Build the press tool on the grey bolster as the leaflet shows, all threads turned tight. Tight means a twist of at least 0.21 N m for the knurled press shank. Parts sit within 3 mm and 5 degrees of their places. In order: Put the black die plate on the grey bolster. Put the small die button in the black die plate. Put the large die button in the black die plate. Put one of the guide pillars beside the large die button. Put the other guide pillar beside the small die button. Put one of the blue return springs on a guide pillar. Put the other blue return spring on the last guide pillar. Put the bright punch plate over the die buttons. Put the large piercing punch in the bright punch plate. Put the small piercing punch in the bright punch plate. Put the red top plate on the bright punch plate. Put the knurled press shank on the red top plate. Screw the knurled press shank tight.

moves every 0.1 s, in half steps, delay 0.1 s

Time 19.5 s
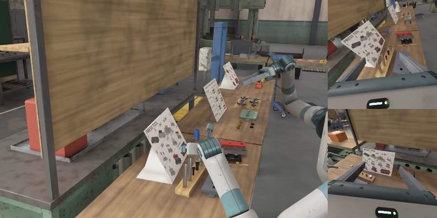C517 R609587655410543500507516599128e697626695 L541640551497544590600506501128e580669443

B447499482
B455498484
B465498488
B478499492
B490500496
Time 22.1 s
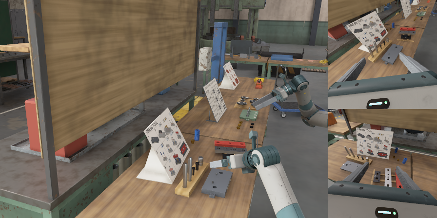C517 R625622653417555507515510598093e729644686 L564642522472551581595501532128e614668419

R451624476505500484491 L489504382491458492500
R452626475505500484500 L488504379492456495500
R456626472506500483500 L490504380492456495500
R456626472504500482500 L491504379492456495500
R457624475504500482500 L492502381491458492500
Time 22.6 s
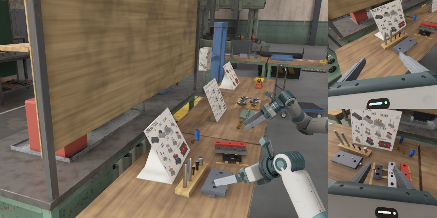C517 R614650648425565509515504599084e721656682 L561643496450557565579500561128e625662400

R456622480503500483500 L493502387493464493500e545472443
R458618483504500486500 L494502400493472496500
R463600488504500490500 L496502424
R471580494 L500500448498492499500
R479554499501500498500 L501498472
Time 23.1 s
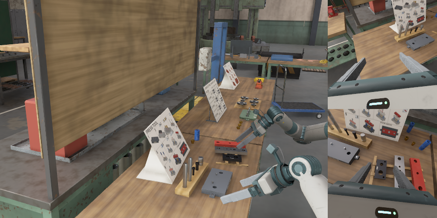C517 R604675644432573510515500599084e713669675 L559644475440562551564500576128e635657387

R488536500
R494518501
hold
hold
hold
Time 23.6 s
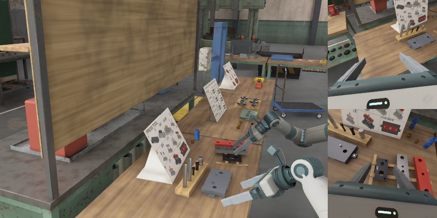C517 R602681644432573510515500599084e713673673 L559644472440562550564500577128e638656385

hold
hold
L504498500
R503496499
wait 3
R499510502
R493522503
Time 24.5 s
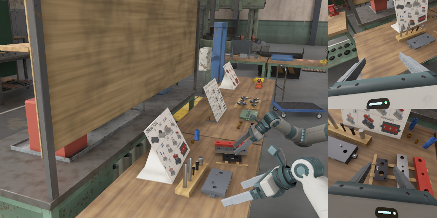C517 R602681644432573510515500599084e713673673 L560644472440562550564500577128e638656385

R486544503
R480556506
R481556504
R485542502
R493524500
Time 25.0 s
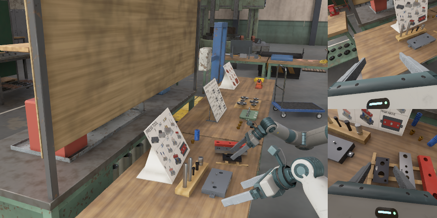C517 R598691645433573510515500599084e714677670 L560644472440562550564500577128e638656385

hold
hold
hold
R502498501500500500460
R502498501500500500460
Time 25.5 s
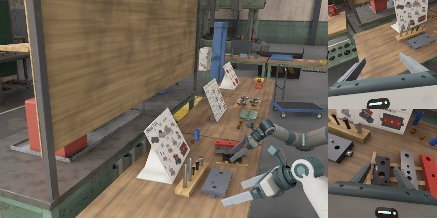C517 R598693645432573510515500599083e715678669 L560644472440562550564500577128e638656385

R502498501500500500460
R502498501500500500490
R502498501500500500490
R502498501500500500490
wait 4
R502486501
R499472497500498500500
R490450482500490500500
R481434462501482503500
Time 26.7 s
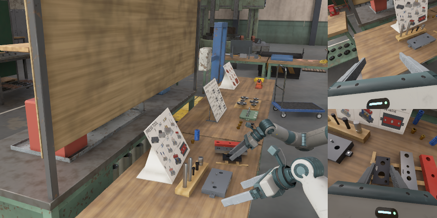C517 R597692645433574510515500599056e714678670 L559644473440562550564500577128e638656385

R473434445501470503500
R468446435501460503500
R467460432500454500500
R465468431499452502500
R465472431499450502500
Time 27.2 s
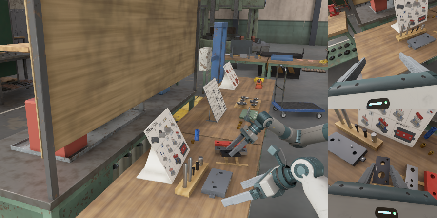C517 R591682635432574495492500600056e704673671 L559644472440562550564500577128e638656385

R465474431499450502500
R466476429501452503500
R468478430501452503500
R468480430499452502500
R468480430499452502500
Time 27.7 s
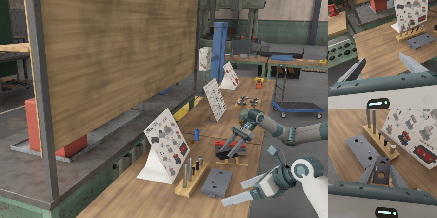C517 R583677619439574471456500590056e693670668 L559644472440562550564500577128e638656385

R469482429499452502500
R471484430502452501500
R471484430500452500500
R471486430500452500500
R471490430499452502500
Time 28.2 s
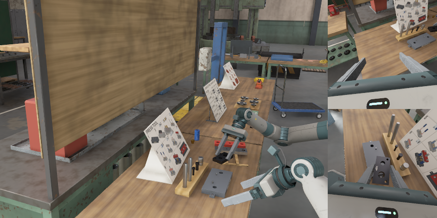C517 R576675604454574450427500568056e677666662 L559644472440562550564500577128e638656385

R471496430499454502500e422488444
R473510431499460502500
R474524432499468502500
R485532448
R493526470501492503500 L504496500
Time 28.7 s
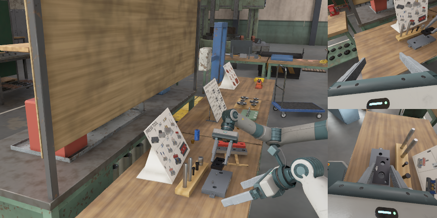C517 R569677589473574438409500540056e662664651 L559644472440562550564500577128e638656385

R502516489
hold
hold
hold
hold
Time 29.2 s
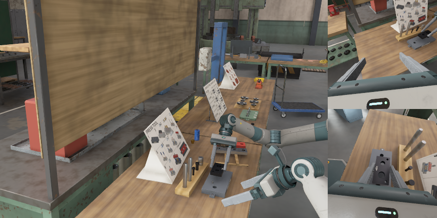C517 R568681585474574437407499537056e660666649 L560644472440562550564500577128e638656385

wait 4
R502494501498498499500
R502496497
R502498489497500501500
R503504481
R504514474
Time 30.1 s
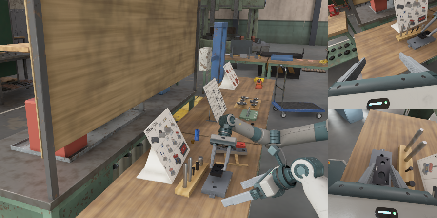C517 R568682583475573437407500537056e660666648 L559644472440562550564499577128e638656385

R503522476
R502524485
R503522495
R504520500
R503520502
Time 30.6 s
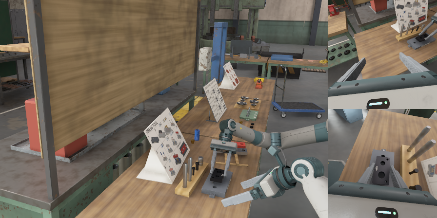C517 R568687580475573437407500537056e660669646 L559644472440562550564499577128e638656385

R503518502
R502514501
hold
hold
hold
R503502499500500500518
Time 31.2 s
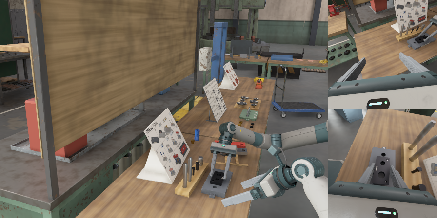C517 R568691580475573437407500537056e662671646 L560644472440562550564500577128e638656385

hold
hold
hold
R503496502
R504488505
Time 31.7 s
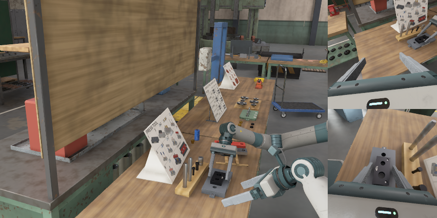C517 R568691579475573437407500537074e662671646 L560644472440562550564499577128e638656385

R507476511
R512456526500504500500
R515440545500508500500
R516440572499520502500e528484541
R516452595499534502497
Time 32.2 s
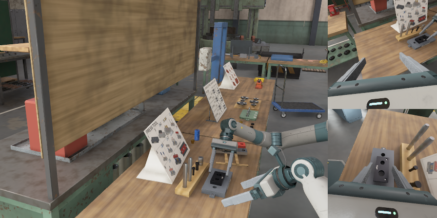C517 R569685583473573437408500539074e662669649 L560644472440562550564499577128e638656385

R512468612498544503500
R507476617498546503497
R501480619498548503500
R497484621499548502497
R494486622499548502500
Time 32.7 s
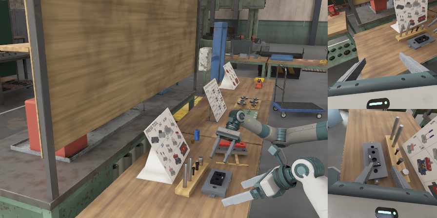C517 R571678606454572447424499564068e675667660 L560643472440562550564500577128e638656385

R494488622501548503497e548498528
R493490623500548504500
R491492624500548504497
R491494624501548503500
R488492625501548503496
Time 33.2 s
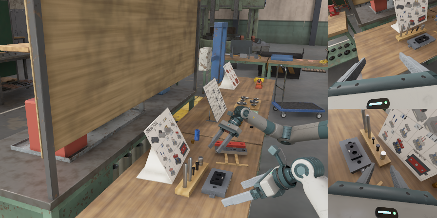C517 R569675633437570467451498587059e686666667 L560644472440562550564500577128e638656385

R486492624499550502500
R486494624498550503497
R486496624500548504500
R483498624501548503500
R481498625501548503500
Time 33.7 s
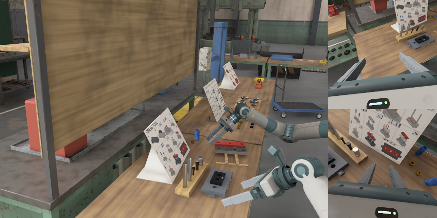C517 R566675659428569491486499599052e691665671 L560644472440562550564500577128e638656385

R479498624501550503500
R477500623501550503500
R476502622501550503500e461498483
R472508620501548503500e453498477
R468512615501544503500
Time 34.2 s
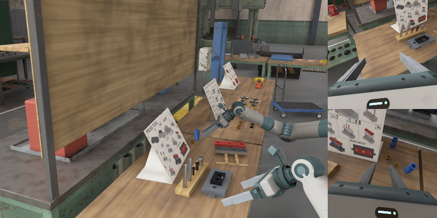C517 R561675686429568516522499598052e687663670 L560643472440562550564500577128e638656385

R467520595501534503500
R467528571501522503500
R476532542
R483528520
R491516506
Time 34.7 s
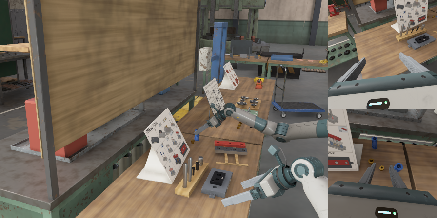C517 R554680706433567532543501590052e678661665 L560644472440562550564500577128e638656385

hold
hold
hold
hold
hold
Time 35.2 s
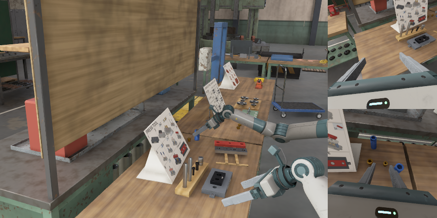C517 R553683707433567532544500590052e677662665 L560643472440562550564500577128e638656385

R496508502
R490518505
R482536510
R476548511
R479550511
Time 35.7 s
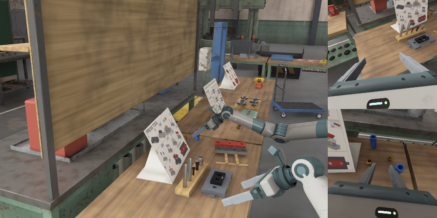C517 R551686708433567532544500590052e675662664 L560643472440562550564500577128e638656385

R486538508
R492520505
hold
hold
R503498499
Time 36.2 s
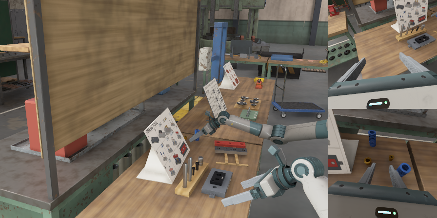C517 R547693709433567532544500590052e672663661 L560644472440562550564500577128e638656385

R503498499500500500460
R503498499500500500460
R503498499500500500460
R503498499500500500484
hold
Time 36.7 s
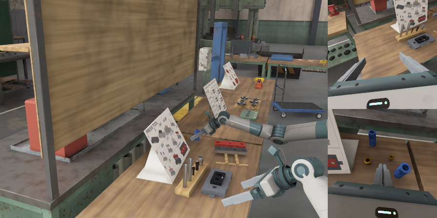C517 R547693709433567532544500590000e672663661 L560644472440562550564500577128e638656385

hold
R503488499
R504476498
R509454494
R516434489
R529414480
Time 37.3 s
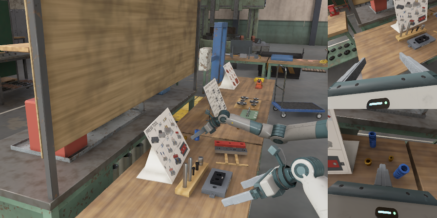C517 R548690709433567532544500590000e672662662 L560644472440562550564500577128e638656385

R541400472
R553396465
R558398461e527486524
R557408462
R549422467
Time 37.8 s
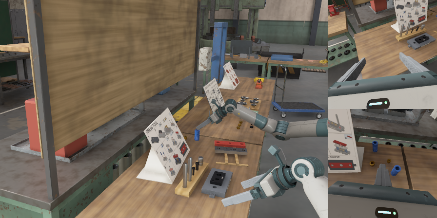C517 R556670703433567533544500590000e679659667 L560643472440562550564500577128e638656385

R537444476
R524462484
R514480492
R508490495
hold
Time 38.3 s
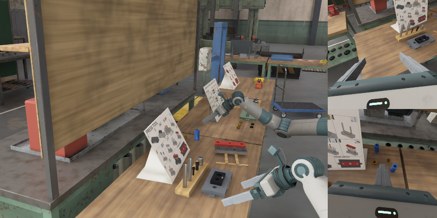C517 R563659698433567532544500590000e682656670 L560644472440562550564500577128e638656385

hold
hold
B501496501
B503485505
B505471510
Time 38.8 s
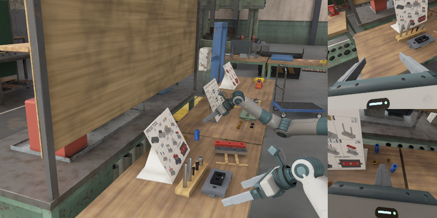C517 R563658698433567532543500590000e682656671 L560644473440562550564499577128e638656386

B508457515
B510448517
B511445518
B510449517
B509457515
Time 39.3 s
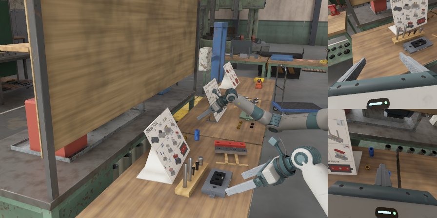C517 R555659715431567528538500592000e676656692 L565643490437562546559500581128e647656404

B506469511
L502500491500500500500 B503483506
hold
hold
hold
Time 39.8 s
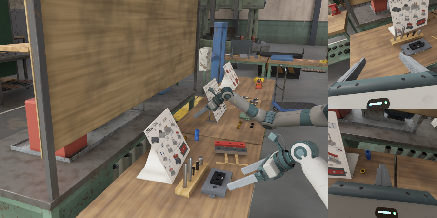C517 R551658721431567526535500594000e671656704 L567643496436562544557500582128e653656416

hold
hold
hold
hold
L503498500
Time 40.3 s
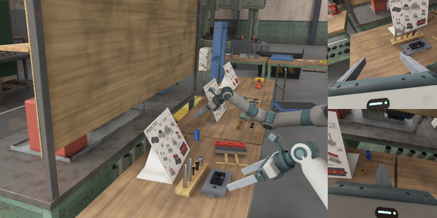C517 R551659721431567526535500594000e671656704 L567644496436562544557500582128e653656416

hold
hold
R502500501
R499506502
R495516504500496500515
R491530506500490497500
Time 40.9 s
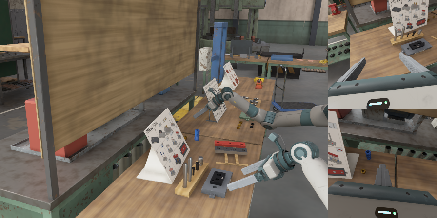C517 R551659721431567526535500594000e671656704 L567643496436562544557500582128e653655416

R486542509499482494528
R480554510498474493500
R477562510498466493511
R477564507498464493500
R478562506499466492500
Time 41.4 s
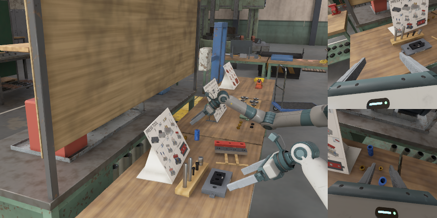C517 R547670723430571513519500598052e671657704 L567643496436562544557500582128e653655416

R478556503499474494500
R480550503500482497500
R484538501
R490526500
R496512499
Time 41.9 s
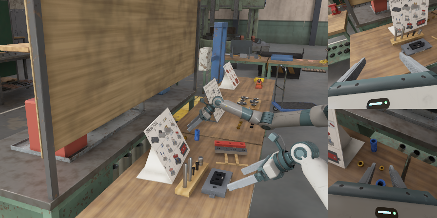C517 R542682723432573502503500600052e667656701 L567644496436562544557500582128e653655416

R500504500
hold
hold
R497508500
R492520501
R483538502
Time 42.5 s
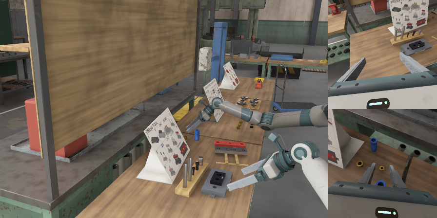C517 R541684723431573502503500600052e667657701 L567643496436562544557500582128e653655416

R478550503501500498500
R477548500
R483538499
R493522500
hold
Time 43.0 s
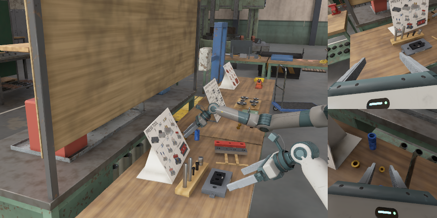C517 R536693724432573502503500600052e662658697 L567644496436562544557500582128e653655416

R502500501
hold
R500498500500500500460
R503498500500500500460
R503498500500500500460
R503498500500500500477
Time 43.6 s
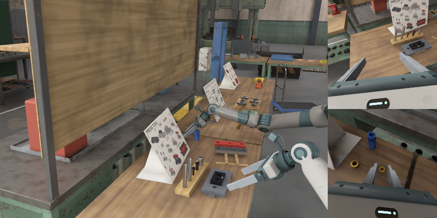C517 R536694724432573502503500600023e662658696 L567644496436562544557500582128e653655416

hold
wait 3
R503486500
R504472495
R506450479499498502500
R509436454500494500500
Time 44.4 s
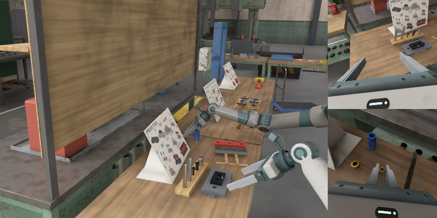C517 R536693724432573502503500600023e662657696 L567644496436562544557500582128e653655416

R515434421500488500500e506506502
R519440392500484500500
R523452374498480499500
R523460364498478499500
R524466363498478499500
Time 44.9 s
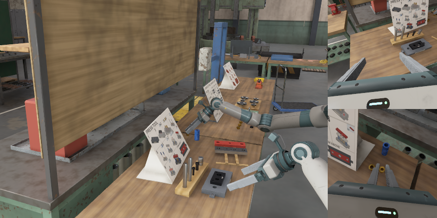C517 R539680707432573497495499600023e664659698 L567643496436562544557500582128e653656416

R524470360498478499500
R525474358498478499500
R525476358498478499500
R526478357500478500500e482520471
R525478358499478502500
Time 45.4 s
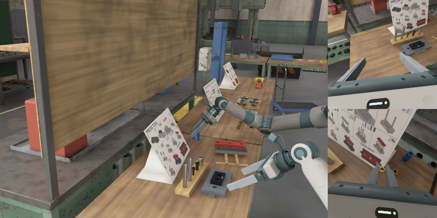C517 R543674677434574487479499598023e664662696 L567643496436562544557500582128e653656416

R525480358497478500500
R525482358498478499500
R527484359498478499500
R527484359500478500500
R527484359500478500500
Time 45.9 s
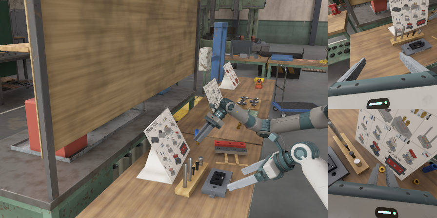C517 R549670643437573475463500593023e657665687 L567644496436562544557500582128e653655416

R526486359500478500500e458510446
R527488359498478499500
R528490361498478499500
R528492361500478500500
R530498362500478500500
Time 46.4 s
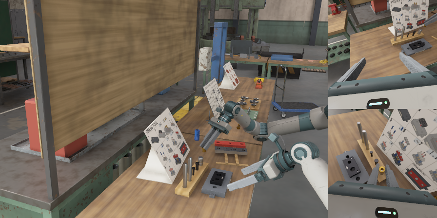C517 R554668615441574466450500586023e650667678 L567644496436562544557500582128e653655416

R530504362500480500500
R529512366499480502500
R527528385499484502500e481528435
R526542409498488499500
R520544445
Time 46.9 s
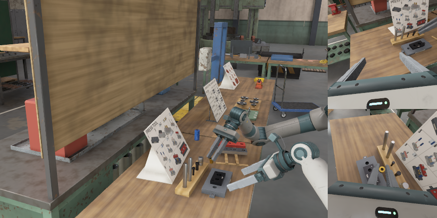C517 R559670586447574458438499578023e643669665 L567644496436562544557500582128e653655416

R515536471
R507522490
hold
hold
hold
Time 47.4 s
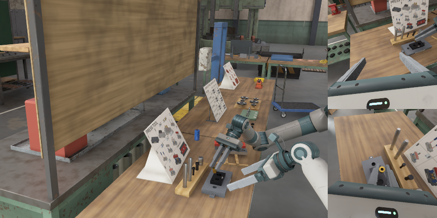C517 R562677578449574456435500576023e644674660 L567644496436562544557500582128e652655416

hold
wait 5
R509500494
R515504486500500503500
R520514480
R520524480
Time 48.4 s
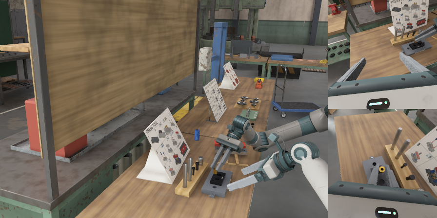C517 R563678577448574457435500576023e644675660 L567644496436562544557500582128e652656416

R514528488
R509528494
R504526501
R503526502
R502524501
